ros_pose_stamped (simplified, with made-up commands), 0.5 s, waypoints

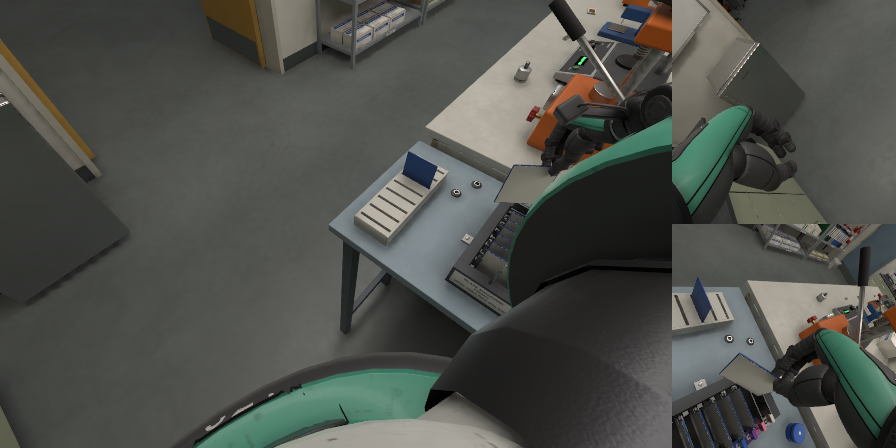R 233 -552 244, -3 -5 -100, 82 -57 0, 0, tips 15 42 124, 24 54 125, 6 54 125, -10 42 56, -22 42 51. L 362 429 278, 1 1 -100, -100 0 -1, 9, tips 14 -35 124, 23 -58 126, 6 -59 125, -10 -41 66, -21 -40 59. Base. Head -29 54. Camera 64 -35 631, 51 -28 -81, -48 -88 0
right_pose: {position: {x: 0.2327, y: -0.5519, z: 0.2445}, orientation: {x: 0.886, y: 0.463, z: -0.023, w: 0.015}}
right_gripper: {position: 0.0000}
right_thumb: {thumb_x: 0.0148, thumb_y: 0.0423, thumb_z: 0.1244}
right_index: {index_x: 0.0237, index_y: 0.0540, index_z: 0.1249}
right_middle: {middle_x: 0.0065, middle_y: 0.0539, middle_z: 0.1250}
right_ring: {ring_x: -0.0101, ring_y: 0.0423, ring_z: 0.0561}
right_little: {little_x: -0.0220, little_y: 0.0421, little_z: 0.0507}
left_pose: {position: {x: 0.3624, y: 0.4292, z: 0.2776}, orientation: {x: -0.706, y: 0.708, z: 0.001, w: 0.008}}
left_gripper: {position: 0.0087}
left_thumb: {thumb_x: 0.0144, thumb_y: -0.0351, thumb_z: 0.1242}
left_index: {index_x: 0.0234, index_y: -0.0585, index_z: 0.1256}
left_middle: {middle_x: 0.0064, middle_y: -0.0591, middle_z: 0.1249}
left_ring: {ring_x: -0.0102, ring_y: -0.0407, ring_z: 0.0661}
left_little: {little_x: -0.0213, little_y: -0.0395, little_z: 0.0591}
base: {forward: 0.0000, left: 0.0000, turn_left: 0.000}
head: {pan: -0.500, tilt: 0.950}

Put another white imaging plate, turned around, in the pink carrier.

right_pose: {position: {x: 0.1911, y: -0.5841, z: 0.2237}, orientation: {x: 0.978, y: 0.202, z: -0.037, w: 0.025}}
right_gripper: {position: 0.0002}
right_thumb: {thumb_x: 0.0178, thumb_y: 0.0620, thumb_z: 0.1159}
right_index: {index_x: 0.0217, index_y: 0.0453, index_z: 0.1213}
right_middle: {middle_x: 0.0055, middle_y: 0.0441, middle_z: 0.1202}
right_ring: {ring_x: -0.0106, ring_y: 0.0417, ring_z: 0.0567}
right_little: {little_x: -0.0217, little_y: 0.0421, little_z: 0.0506}
left_pose: {position: {x: 0.3626, y: 0.4292, z: 0.2775}, orientation: {x: -0.706, y: 0.708, z: 0.001, w: 0.008}}
left_gripper: {position: 0.0084}
left_index: {index_x: 0.0235, index_y: -0.0586, index_z: 0.1256}
left_middle: {middle_x: 0.0072, middle_y: -0.0591, middle_z: 0.1250}
left_ring: {ring_x: -0.0103, ring_y: -0.0409, ring_z: 0.0657}
left_little: {little_x: -0.0210, little_y: -0.0396, little_z: 0.0591}
